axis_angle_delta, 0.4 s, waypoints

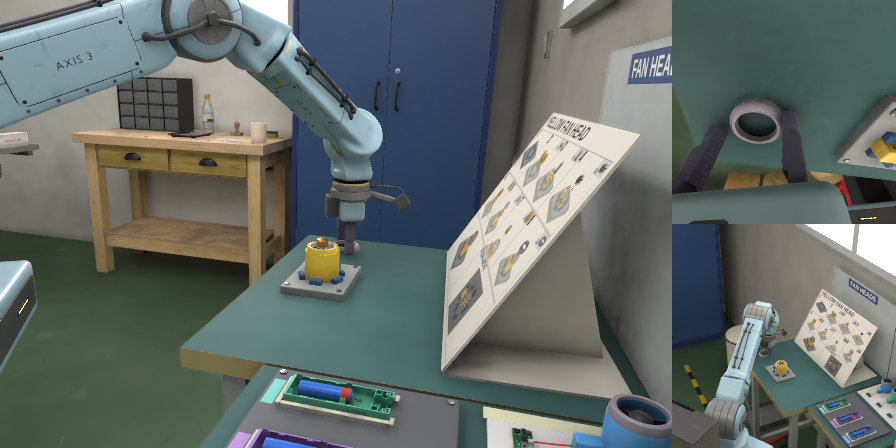R 678 229 17, 0 0 -100, -14 -99 0, 61. Base. Camera 378 -584 298, 31 91 -27, 95 -31 3

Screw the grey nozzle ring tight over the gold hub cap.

position: 0.0 0.0 -0.1; gripper: 4.7
base: 0.0 0.0 0.0
